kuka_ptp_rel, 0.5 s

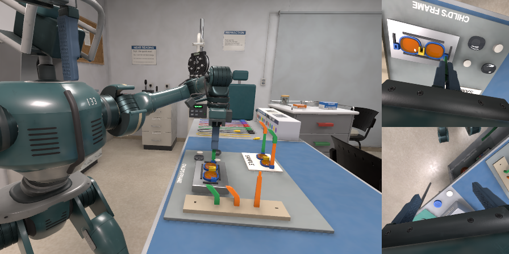R joints 156 32 -121 88 -38 103 -133, 378 -175 304, 0 0 -100, 0 100 0, 110. L joints 127 70 -109 117 -71 99 -104, 368 313 96, -1 0 -100, -49 87 1, 4. Torso joints 257. Base. Camera 662 -257 300, -55 81 -23, 82 57 3

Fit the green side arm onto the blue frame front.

R: PTP_REL {A1 -0.36, A2 -0.53, A3 0.01, A4 -0.71, A5 0.02, A6 0.15, A7 -0.20}
L: PTP_REL {A1 -1.60, A2 1.21, A3 -2.14, A4 1.27, A5 -2.35, A6 -3.19, A7 -0.50}
L: GRIP(0.4)
SET_torso({t1 -1.0})
